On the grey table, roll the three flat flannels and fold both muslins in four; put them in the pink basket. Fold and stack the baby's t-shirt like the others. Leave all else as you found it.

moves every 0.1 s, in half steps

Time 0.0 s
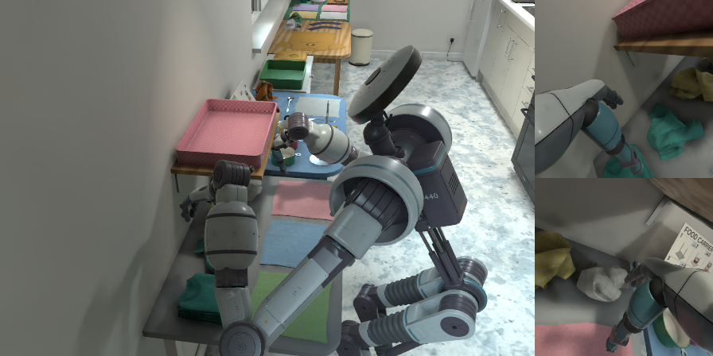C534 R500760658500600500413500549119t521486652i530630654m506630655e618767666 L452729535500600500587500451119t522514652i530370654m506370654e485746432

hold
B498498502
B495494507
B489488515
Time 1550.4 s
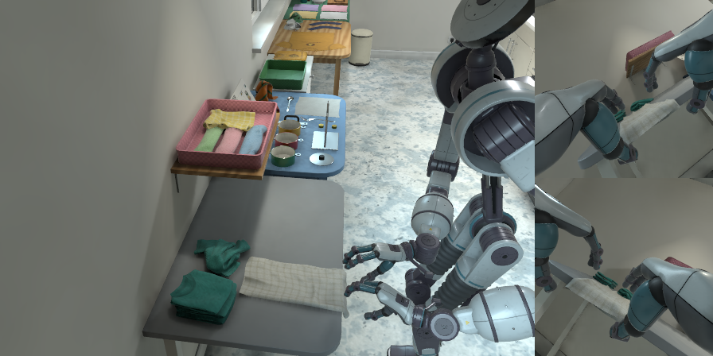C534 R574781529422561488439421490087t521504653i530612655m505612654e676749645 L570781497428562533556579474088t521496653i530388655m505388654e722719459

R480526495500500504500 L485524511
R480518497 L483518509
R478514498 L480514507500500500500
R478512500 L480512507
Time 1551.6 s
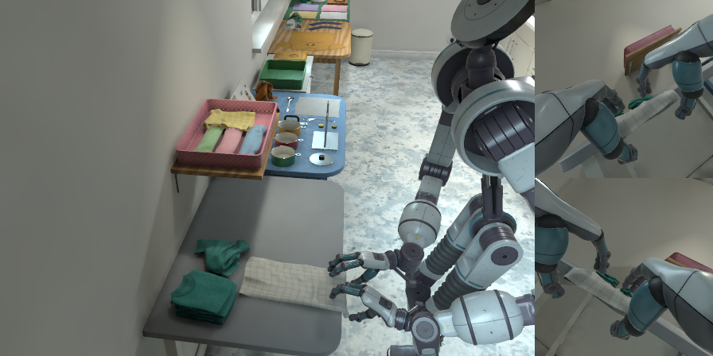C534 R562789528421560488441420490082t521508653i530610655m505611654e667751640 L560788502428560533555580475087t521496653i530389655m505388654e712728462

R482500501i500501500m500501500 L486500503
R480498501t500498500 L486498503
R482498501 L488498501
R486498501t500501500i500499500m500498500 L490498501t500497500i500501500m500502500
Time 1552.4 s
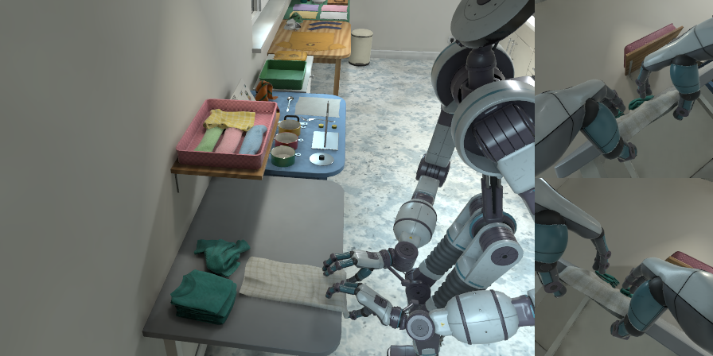C534 R557788529421560488441420490078t521509653i530608655m506607654e665751640 L557787502428560534555580475077t521491653i530393655m505393654e710729461

R510492499t501513500i500492500m500495500e500498506 L508492497t500498500i500503500
R512492499t500501500i500499500m500497500 L508492497t500498500i500505500m500505500
R510492499t500501500i500497500m500496500 L508492499t500497500m500501500
R512492499t500503500i500498500m500499500 L508494497t501487500i500508500m500503500
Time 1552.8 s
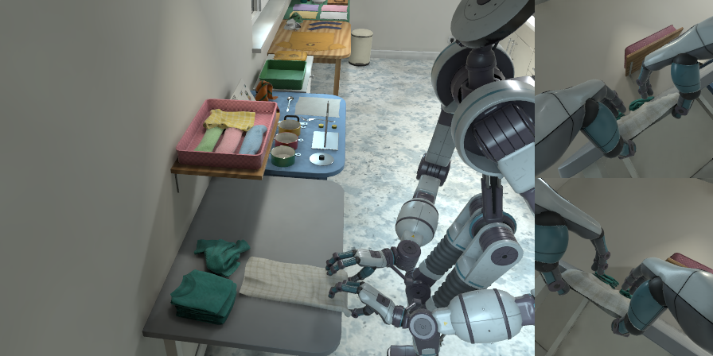C534 R559786528421560488441420490070t522513653i530604655m506603654e666751641 L558785502428560534555580475067t521485653i530398655m505397654e712727461

R512494501t501515498i500490499m500496499 L508494497t500499500i500502500
R512494501t501526496i500484498m500492499 L510494497t500499500i500503500m500505500
R510494501t501526496i500483498m500490499 L510494497i500502500m500505500
R508494499t500516498i500490499m500491500 L508494497t500498500i500504500m500506500
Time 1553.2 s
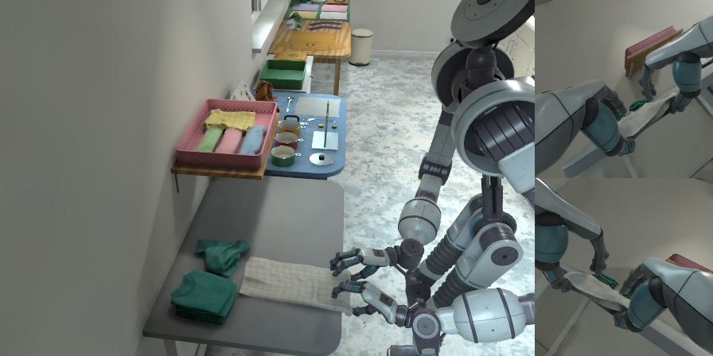C534 R562785529421560488440420490041t523530652i530587653m506595653e667750642 L560784501428560533555580475058t522480653i530403655m505401654e714726460

R508490499t500516497i500493499m500492499 L506494500t500496500i500505500m500505500
R510488499t498495501i500507502m500499501 L508496499i500505500m500505500
R512486499t498494500i500508502 L510496497t500496500m500504500
R514490499t498493500 L510496497t500494499i500505499m500502500
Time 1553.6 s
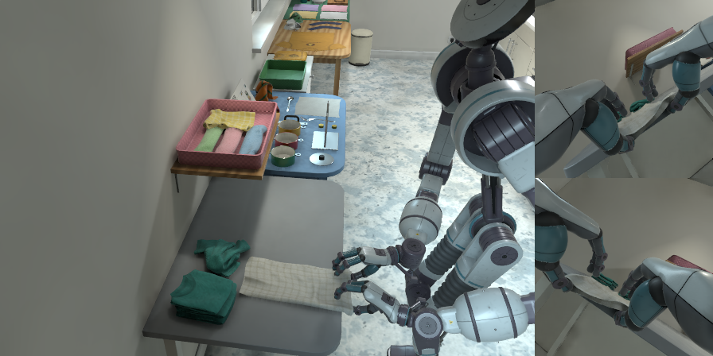C534 R563783528421560488441420490042t522528653i530589655m506590654e668750642 L561783501428560534555580475048t522476653i530409655m506408654e715725460

Rt499497500 Lt499500500i500501500
Lt500499500i500502500m500501500
Rt500501500 Lt500501500i500498500
hold
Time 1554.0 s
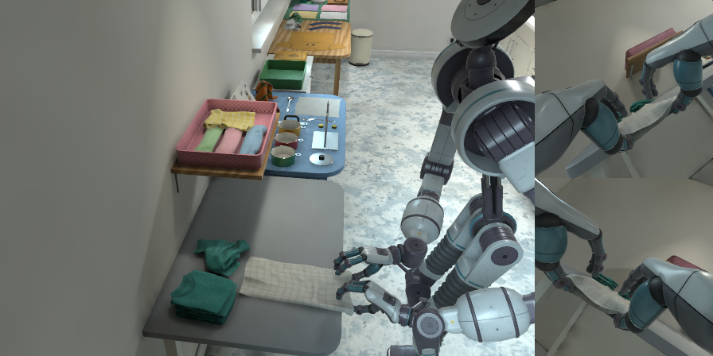C534 R564783528421560488441420490046t521524653i530591655m506591654e669750642 L562783501428560534555580475044t522474653i530411654m506409654e715724460

hold
hold
L498504500t500503500i500498500m500497500
L496508502t500506500i500494500m500494500
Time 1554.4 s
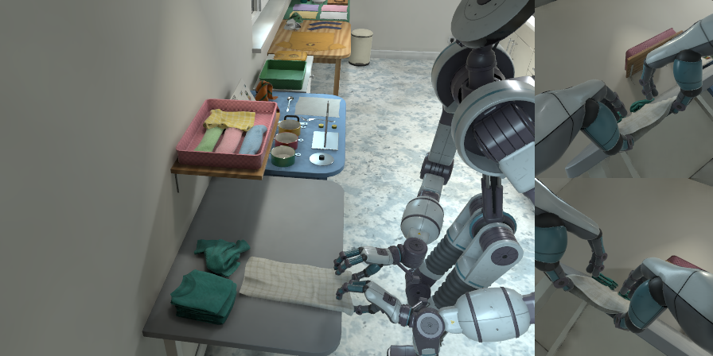C534 R564783528421560488441420490045t521525653i530591655m506591654e669750642 L562783501428560534555580475046t521475653i530409654m506409654e715725460

L496512502t500509500i500491500m500491500
L498512502t500508500i500492500m500493500
L496510502
L494508502t500500501i500501500m501500500
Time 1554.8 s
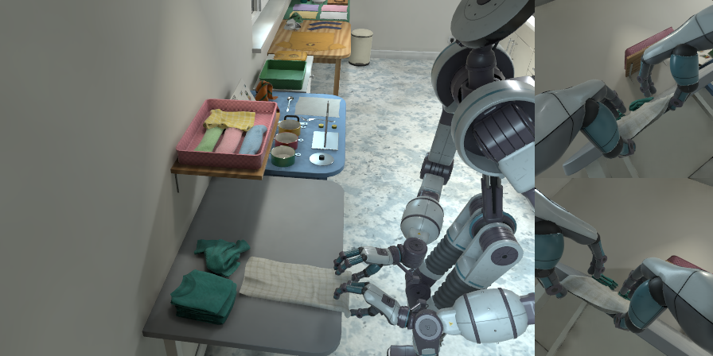C534 R564783528421560488441420490045t521525653i530591655m506591654e669750642 L561785501428560534555580475064t521484653i530399654m506400654e714726461

L492508503t500502500i500498500m500498500
L492510503t500506500i500494500m500494500
L492510505t500509500i500491500m500491500
L490510505t500509500i500492500m500491500
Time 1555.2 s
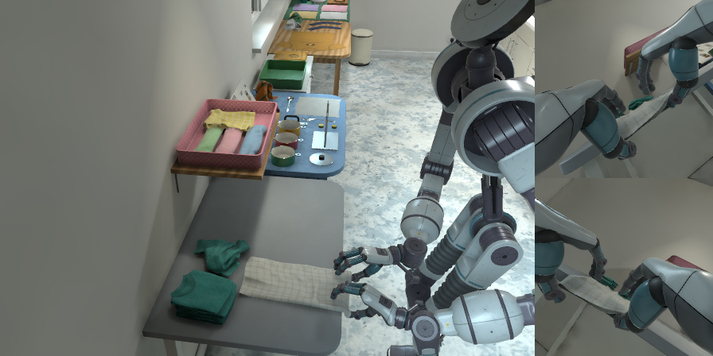C534 R564783528421560488441420490045t521525653i530591655m506591654e669750642 L560787502428560534555580475075t521490653i530394654m506394654e712727462

L488508503m500495500
L488506503t501500500i500501500m500501500
L486504503t500502500i500498500m500499500
L486504503m500498500
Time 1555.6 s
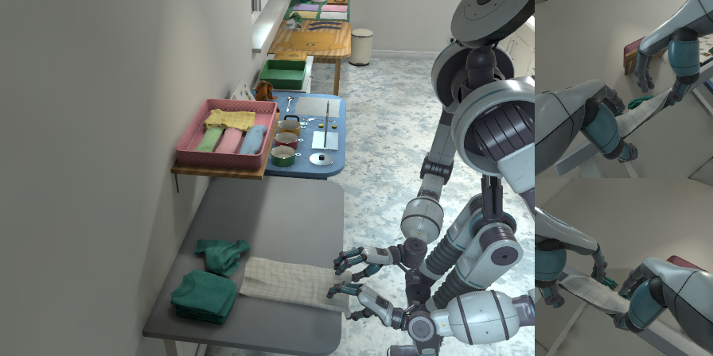C534 R564783528421560488441420490045t521525653i530591655m506591654e669750642 L557788503428560534555580475083t522494653i530390654m506390654e710729462

L484502503
L484502503
L482500503
L484500503
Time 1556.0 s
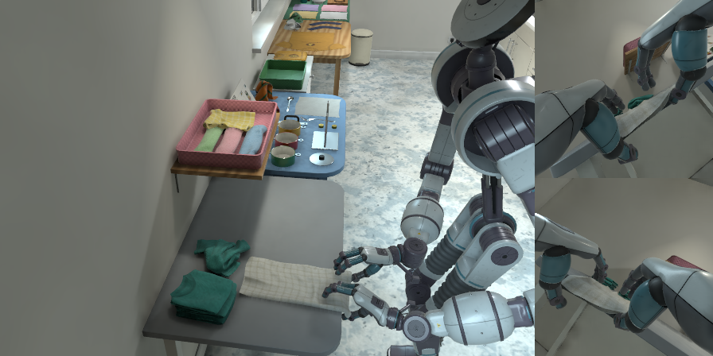C534 R564783528421560488441420490045t521525653i530591655m506591654e669750642 L554789503428560534555580475087t521496653i530388654m506388654e707731461

L486498503
L490498501t500498500i500503500m500502500
L494496500t500499500i500501500m500501500
L500494500t500491500i500506500m500503500
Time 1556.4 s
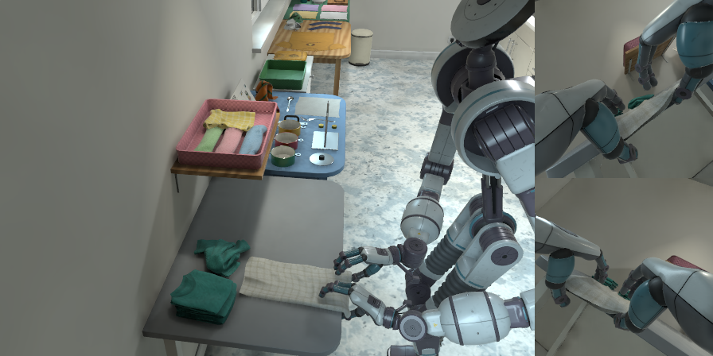C534 R564783528421560488441420490045t521525653i530591655m506591654e669750642 L552788504428560534555580475085t521495653i530390654m506389654e706732461

L504492500t500498500i500502500m500501500
L508492497t500497500i500504500m500504500
L510494497t500496500i500505500m500505500
L512494497m500505500
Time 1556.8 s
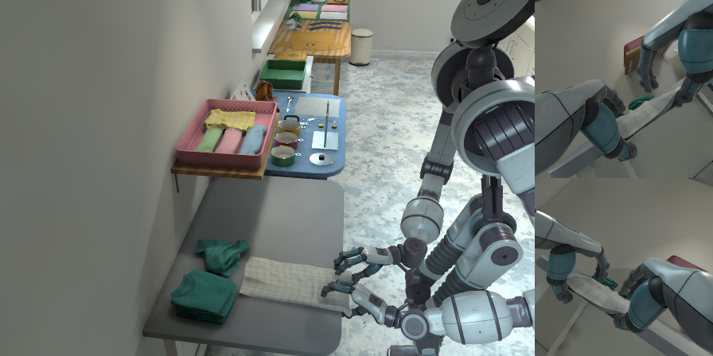C534 R564783528421560488441420490045t521525653i530591655m506591654e669750642 L553787503428560534555580475075t521490653i530395654m506393654e707730460

L512494497t500499500i500501500m500501500
L512496497t500492500i500506500m500503500
L512496497t500499500i500501500m500501500
L512496497t500498500i500502500m500502500
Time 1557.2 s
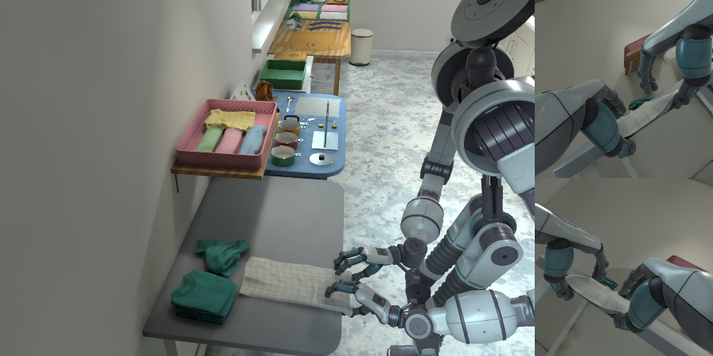C534 R564783528421560488441420490045t521525653i530591655m506591654e669750642 L555786503428560534555580475065t521484653i530400654m506396654e709729460

L512496497t501488499i500508500m500505500
L510496497t500498500i500504500m500503500
L510496497t500499500i500502500m500505500
L508496497t500496500i500504500m500502500
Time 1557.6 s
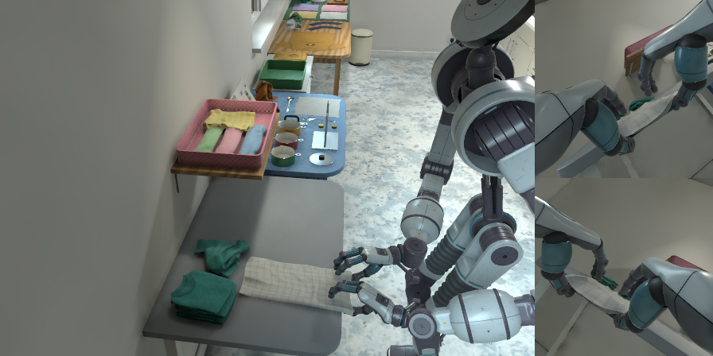C534 R564783528421560488441420490045t521525653i530591655m506591654e669750642 L558785502428560534555580475057t522480653i530404655m506400654e711728460

L510496499t501485498i500510499m500505499
L510496499t500499500i500501500m500502500
L510496499t499502500i500500501m500505500
L508494497t499504501i500498501
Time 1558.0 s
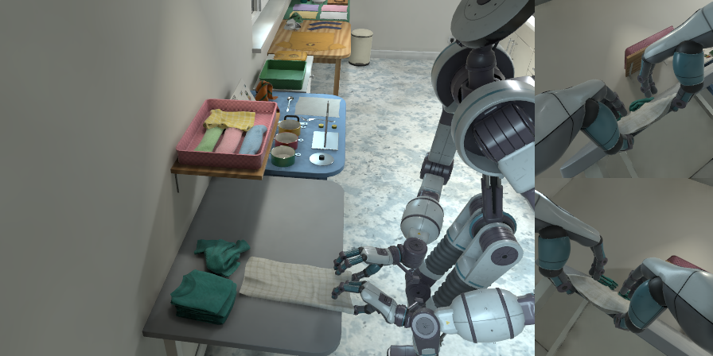C534 R564783528421560488441420490045t521525653i530591655m506591654e669750642 L560784502428560533555580475048t522475653i530408655m506405654e713726460

L508494497i500501500m500499500
L508494497t500493500i500505499m500501500
L506496500t500500501i500500499m500502500
Lt500502500i500499500
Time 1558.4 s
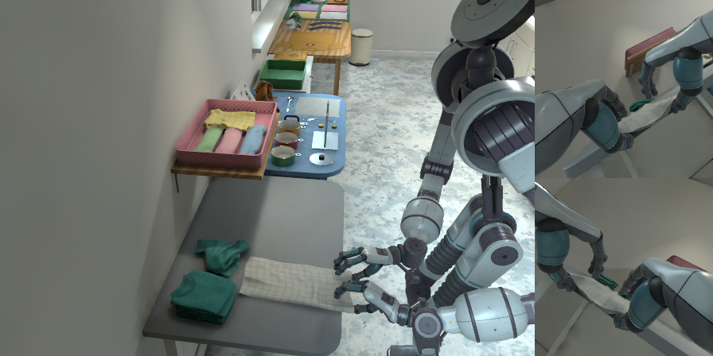C534 R564783528421560488441420490045t521525653i530591655m506591654e669750642 L561783501428560534555580475042t521472653i530411654m506407654e715725460

hold
hold
hold
Rt500502500i500498500m500498500 L502502498t500497500i500503500m500502500
R502500502t501504500i500497500m500499500 Li500502500m500501500
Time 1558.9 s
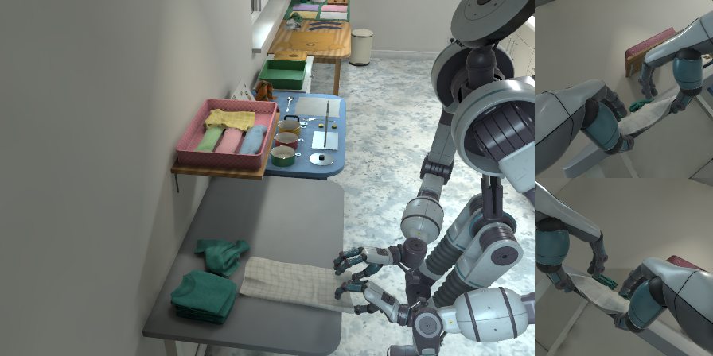C534 R564783528421560488441420490044t521525653i530590655m506590654e669750642 L561783501428560534555580475045t521475653i530410655m506409654e715725460

R502502502t501513498i500491498m500496499 L502502498t501487498i500508499m500504500
R502502502t500501500i500498500m500498500 L502502500t500498500i500502500m500502500
R502502500t500501501i500497501m500496501 Lt500498500i500504500m500504500
Rt499500501i500498501m500496501 L502502498t499499501i500503501m500504501
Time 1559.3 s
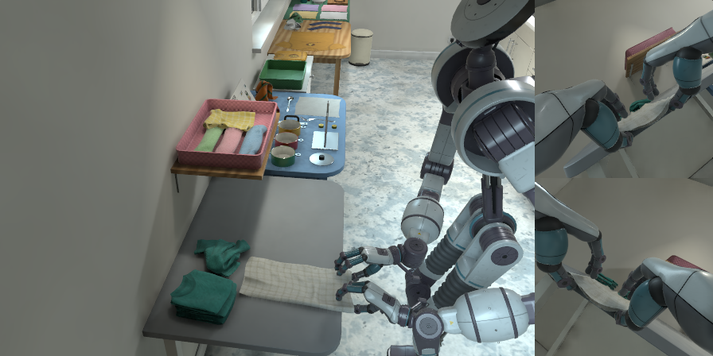C534 R565783529421560488441420490035t522531653i530585655m506587654e669750642 L562784501428560534555580475035t522469653i530415654m506412654e715725460

R502502500i500495500m500495500 L502502498i500504500m500504500
R502502502t500505500i500495500m500494500 L504502498t500496500i500505500m500505500
R504502502i500496500m500495500 Lt500496500i500504500m500505500
Rt500504500i500496500m500495500 L502502498t500496500i500505500m500505500
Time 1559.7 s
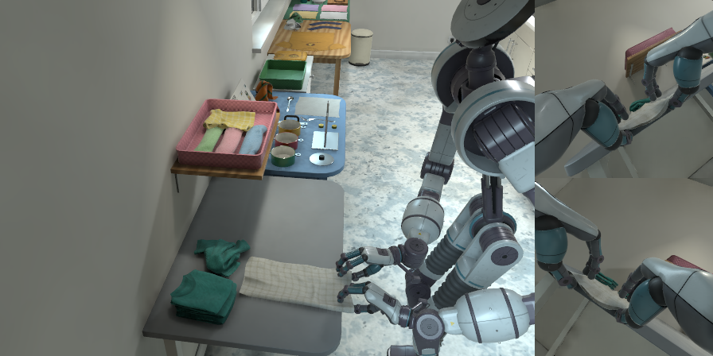C534 R565784529421560488441420490024t522535653i530579655m506580655e670750643 L562784501428560534555580475025t521465653i530421655m506419655e715725460

R502502500t500504500i500496500m500495500 L502502498t500496500i500504500m500505500
R502502500t500504500i500495500m500495500 L504502498t500496500i500505500m500505500
R504502502t500504500i500494500m500494500 Lt500496500i500505500m500505500
R504500502t500504500i500494500m500494500 L504502498t500496500i500506500m500505500e505500508
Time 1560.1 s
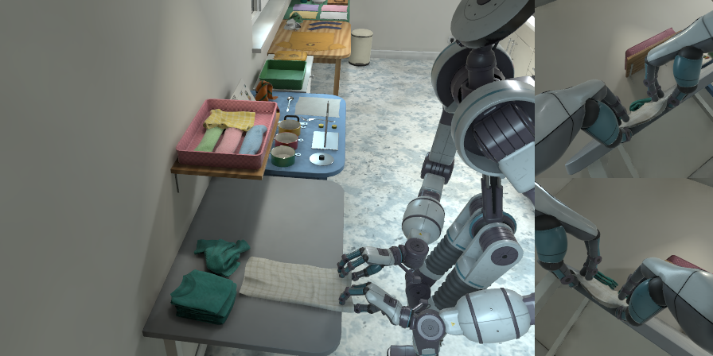C534 R566784529421560488441420490013t522540653i530573655m506573655e670750643 L563784500428560534555580475014t522460653i530427655m506425655e715725460

R504500502t500505500i500494500m500494500 L504500498t500495500i500506500m500505500
R504500500t500505500i500493500m500494500 L504500500t500495500i500506500m500505500
R504502500t500505500i500493500m500494500 L502500500t500495500i500506500m500505500
Rt500505500i500493499m500494500 Lt500495500i500507500m500505500
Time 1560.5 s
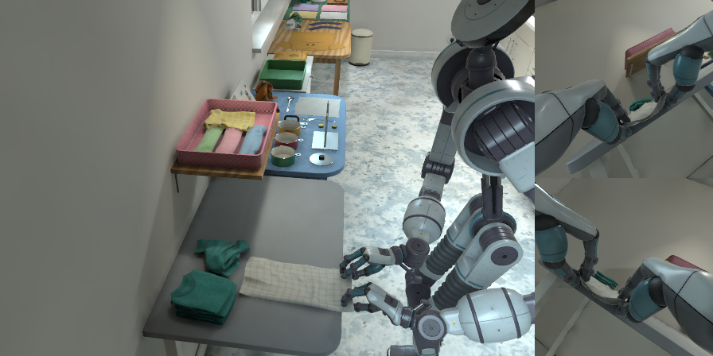C534 R566784529421560488441420490000t522545654i530566656m506566655e670750643 L563784500428560534555580475001t522454653i530433655m506431655e716724461

Rt500505500m500495500 Lt500495500i500506499m500505500
Rm500496499 Lt500494500m500506500
Rt501516495i499488496m501494497 Lt500495498i500506498m500502499
Rt502528489i499480492m501489494 Lt502481494i499514495m500506497
